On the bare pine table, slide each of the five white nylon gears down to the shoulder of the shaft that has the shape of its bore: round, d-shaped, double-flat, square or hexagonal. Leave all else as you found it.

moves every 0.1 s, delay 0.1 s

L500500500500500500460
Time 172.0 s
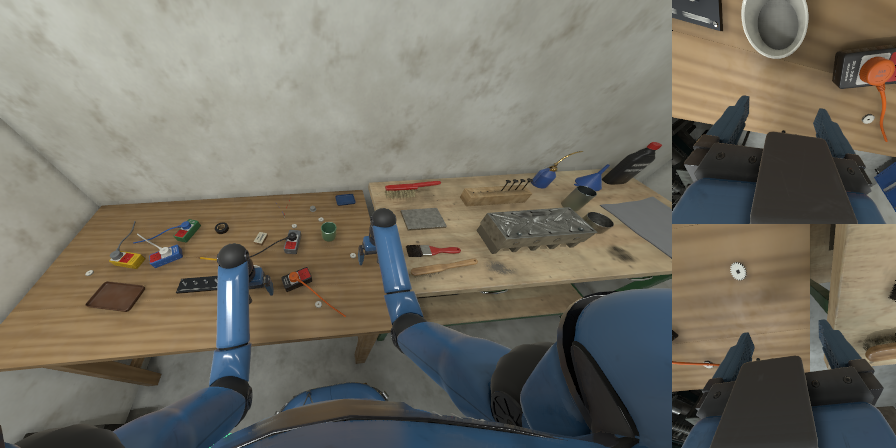C549 R538685369500600500599500515094e548646292 L432685336500600500599500515094e443651260

R500497500 L493496503501500500460
R500491500501500500500 L482490508504500500460
R500489500503500500500 L471489514506501501500
R500491500503500500500 L461493518507501501460
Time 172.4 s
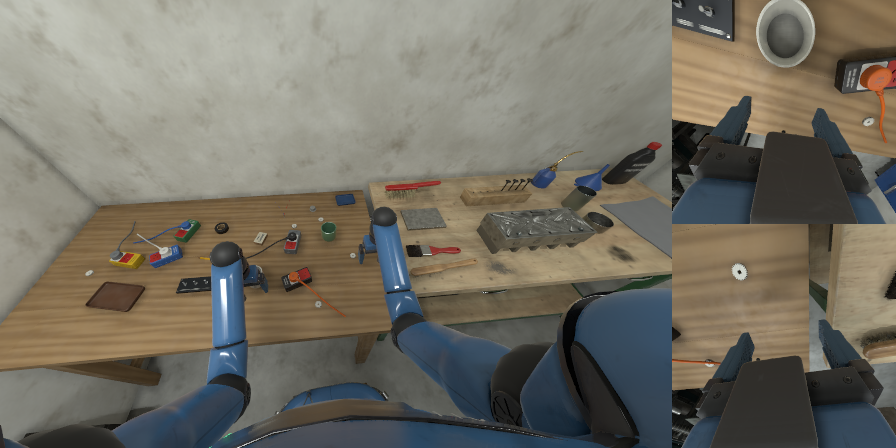C549 R538683369500600501599500515094e548646292 L427683338500600504599499514081e442651261

R499495500502500501500 L456496520508501501468
L455498521508501501500
R500500500500500500500 L455498521508501501500
L455499521508500502500
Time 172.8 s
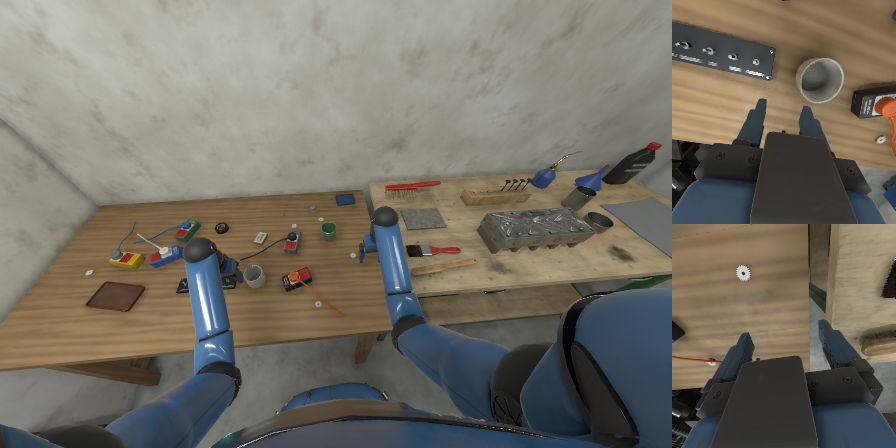C549 R538681369499600504599500515094e548646291 L408681347499599515599499513043e436649267

L455499521509500502500
R500499500 L455499521509501501500
L455499521508501501500
L456499521508501502500
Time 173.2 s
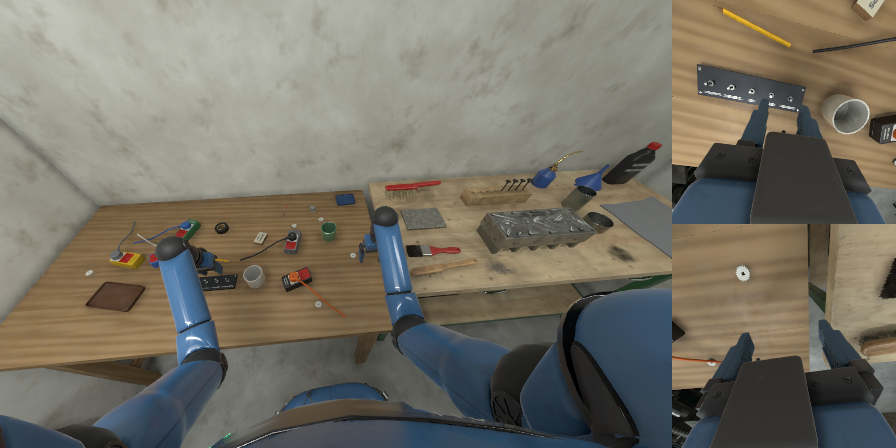C549 R538681370499600504599500515094e548646291 L387681357498596528599499511042e428645272

L456502521509501502500
L456507520509500501500
L459514519508500501500
L464523517508501502500
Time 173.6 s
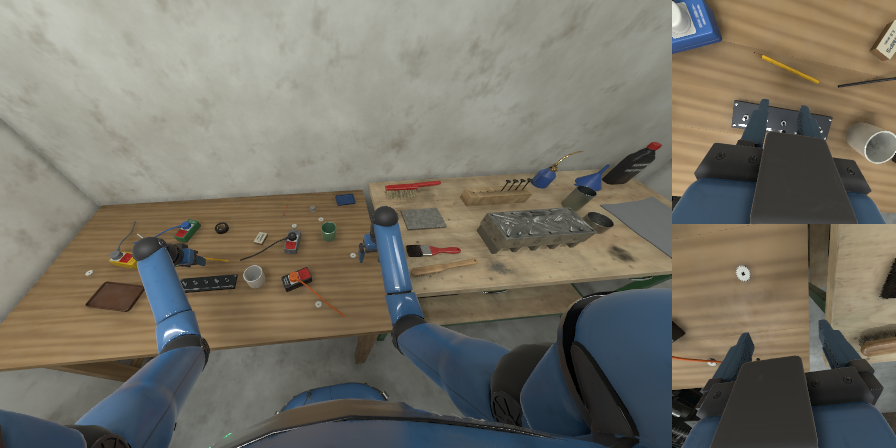C549 R538681370499600504599500515094e548646291 L367683366497592540599499510042e418640278

L475526512507501502500
L487523506505500501500
L494517503
L498509502
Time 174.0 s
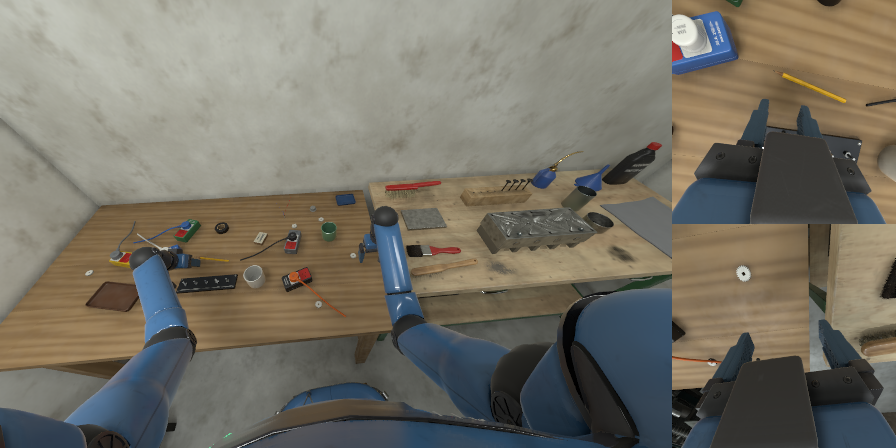C549 R538681369499600504599500515094e548646291 L358694370496588547600499509042e411635281

L500504500501500501500
L501503499
hold
hold
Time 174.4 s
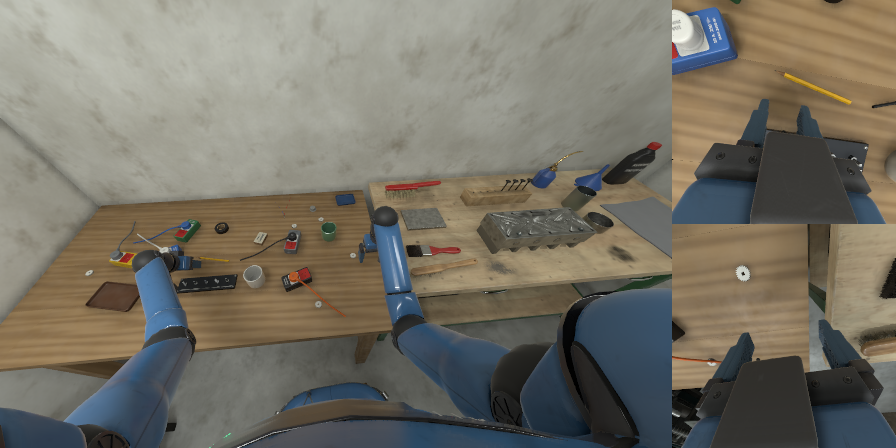C549 R538681370499600504599500515094e548646292 L357696371495588548600500509042e411635281

hold
L513500502
L527501503
R501500500 L537503503
L542503503
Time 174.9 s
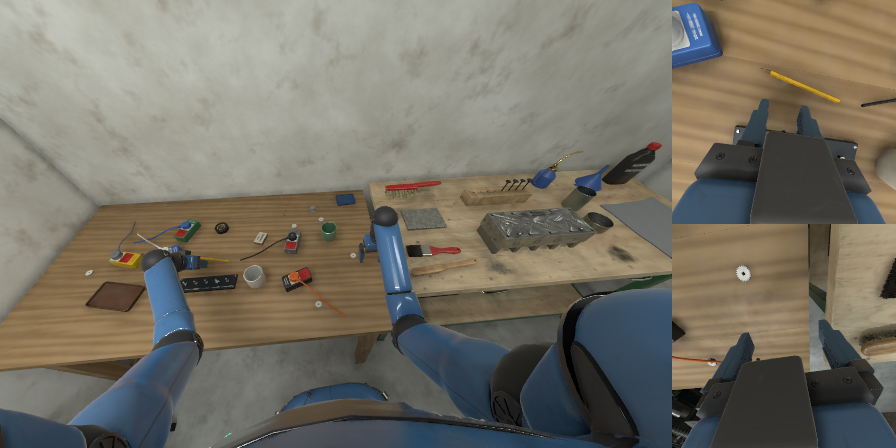C549 R538681370499600504599500515094e548646291 L365696372495588548600500509042e415638280

L535502503
L524501502
L513501501
L507501501
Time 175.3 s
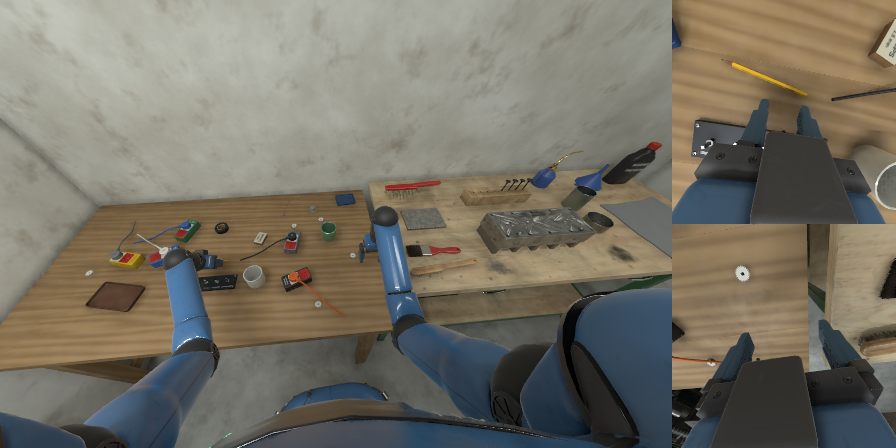C549 R538681370499600504599500515094e548646292 L379697373495588548600500509042e422642276

L503501500
L502500500
hold
hold
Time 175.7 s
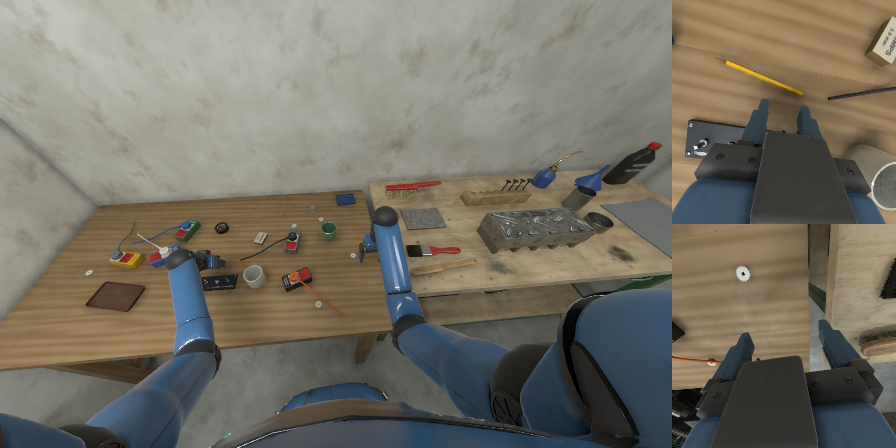C549 R538681370499600504599500515094e548646292 L380698373495588548600500509042e424643276

hold
L504486498498502501497
L510473496496505502500
L520468492495507503500
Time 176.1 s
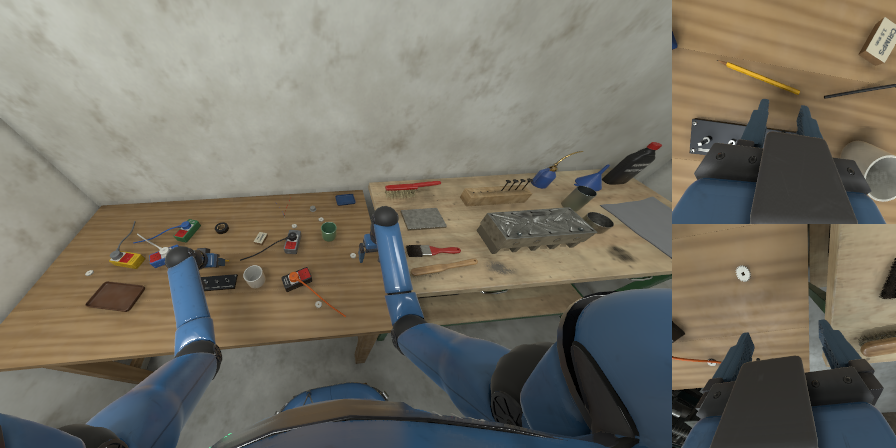C549 R538681370499600504599500515094e548646291 L382693372495588546600502507042e424643276

L531469488494508503500
L540477485493508503500
L546486484493508503500
L548494483493509502500
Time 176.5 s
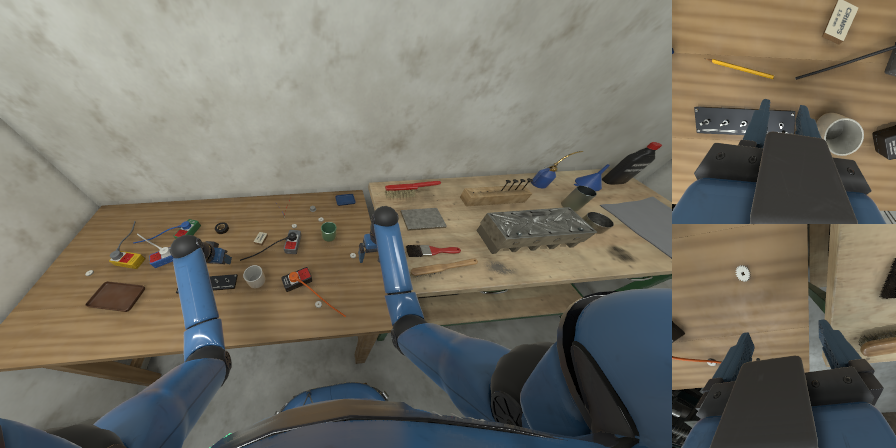C549 R538681370499600504599500515094e548646292 L396682367496592539600507495039e429645274

L548499482493509502500
L548500482494509502500
L548500482494509502500
L549501482493509502500
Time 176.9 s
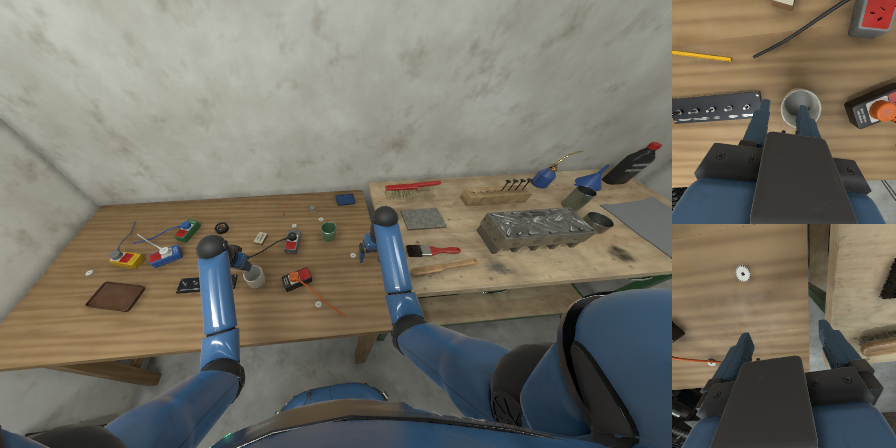C549 R538681370499600504599500515094e548646291 L418681359497595531598509481039e438649268

L549501482493509502500
L548501482494509501500
L548500483494509501500
L548500483493509501500
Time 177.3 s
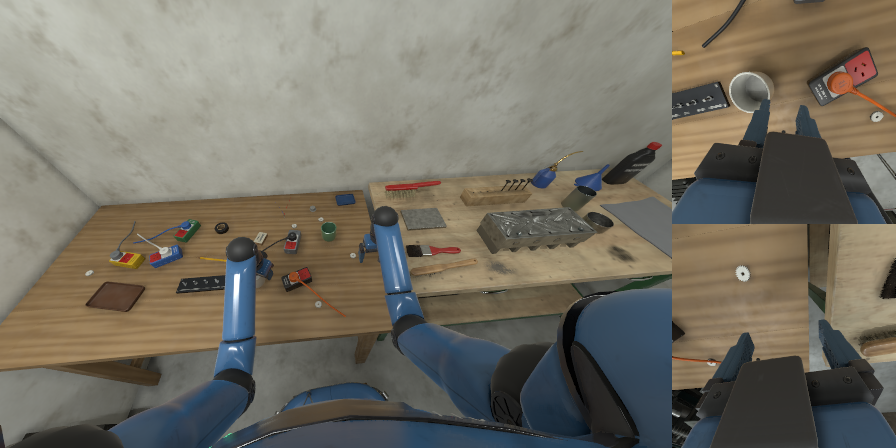C549 R538681370499600504599500515094e548646292 L439681351498598522594510467039e444650264

L548500483493509500500
L548500483494509500500
L548501482494509500500
L548505482494510500500
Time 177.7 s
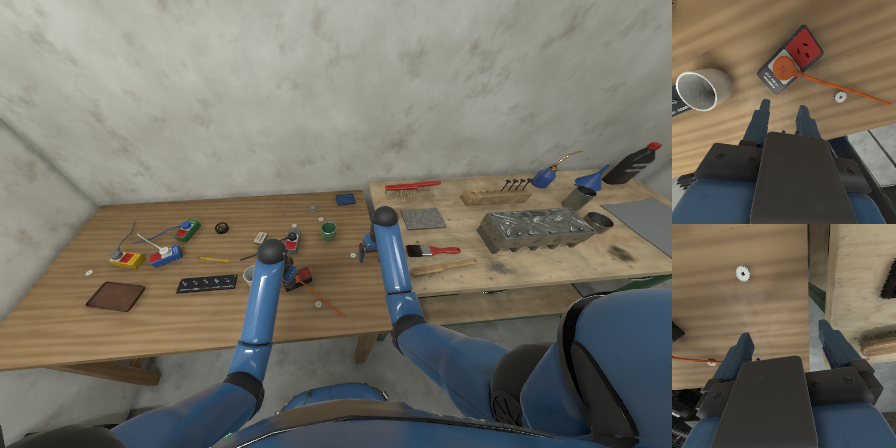C549 R538681370499600504599500515094e548646292 L461681344498599512588507453039e449651263

L546511483494510499500
L541520485494509499500
L535527488494508499500
L523527492495507499500
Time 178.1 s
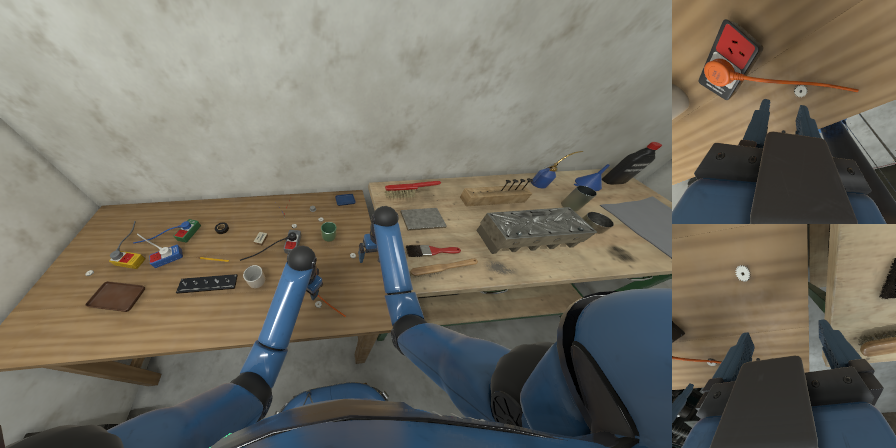C549 R538681370499600504599500515094e548646292 L480688337499600503580503441039e454651262

L512523495498504499500
L505515497499502499500
L501508499
hold
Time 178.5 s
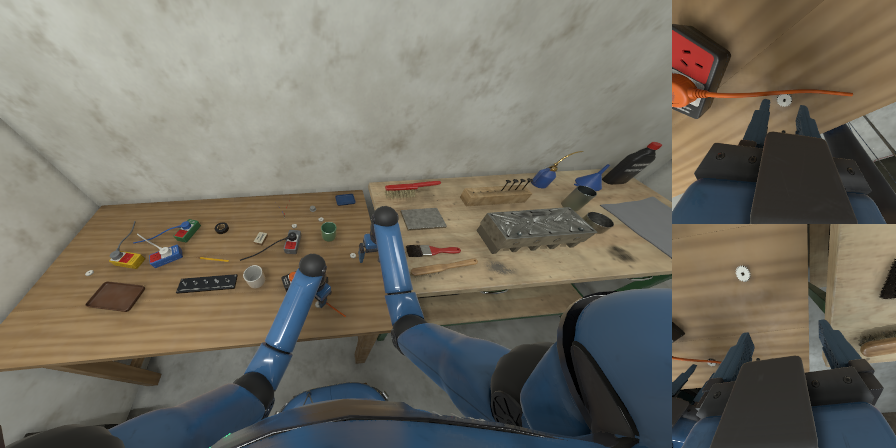C549 R538681370499600504599500515094e548646291 L485697335500600499577499436039e456651261

L500501500
hold
hold
hold
L501504499500494500500
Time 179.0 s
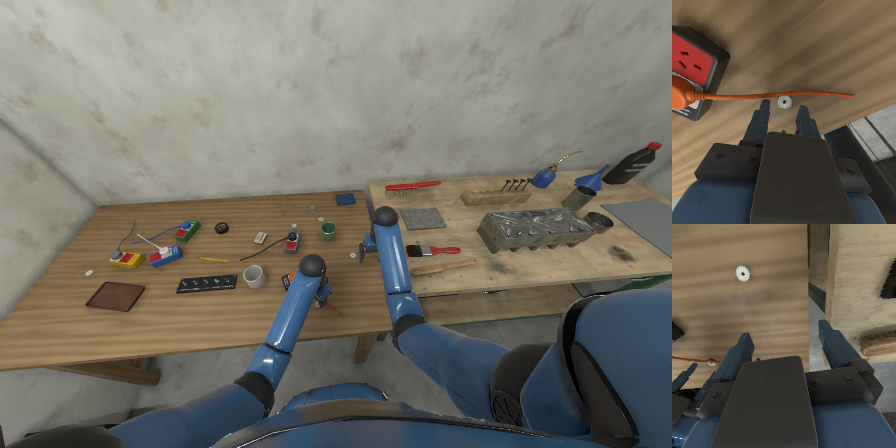C549 R538681370499600504599500515094e548646291 L485697335500600500577499436039e455651261

L501508499500489500500
L500510499500487500500
L500510500500487500500
L500509500500489501500
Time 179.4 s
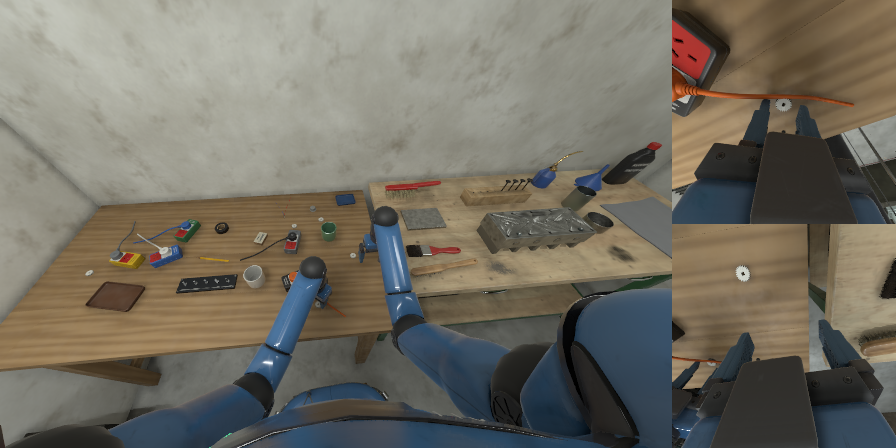C549 R538681370499600504599500515094e548646292 L485701335501600500585499447039e455651261

L500508500501491500500
L501508500501494500500
L500509499
L500506499
